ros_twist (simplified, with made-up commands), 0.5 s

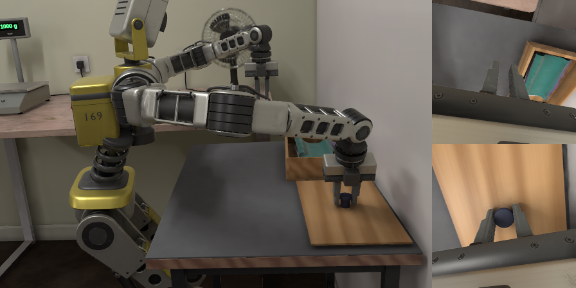R 525 -306 31, 5 30 -95, 98 -19 0, 29. L 448 241 183, 0 0 -100, 97 -24 0, 18. Base. Camera 134 -1260 491, 9 95 -29, 99 -11 -7

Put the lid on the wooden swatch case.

right_twist: {linear: {x: 0.003, y: 0.014, z: 0.147}, angular: {x: 0.00, y: 0.00, z: 0.00}}
right_gripper: {position: 0.000}
left_twist: {linear: {x: 0.000, y: 0.000, z: 0.000}, angular: {x: 0.00, y: 0.00, z: 0.00}}
left_gripper: {position: 0.018}
cmd_vel: {linear: {x: 0.000, y: 0.000}, angular: {z: 0.000}}
